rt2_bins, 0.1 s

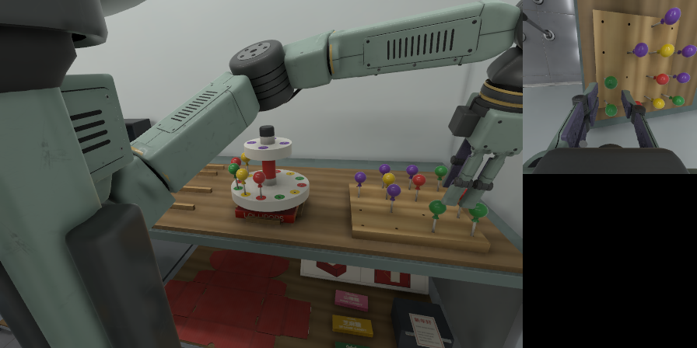R 438 -520 131, 25 7 -96, 96 -16 24, 38. Base. Camera 6 -255 335, 92 14 -38, 12 -99 -6

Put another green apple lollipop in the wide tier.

0 129 130 124 128 128 128 174 128 128 128
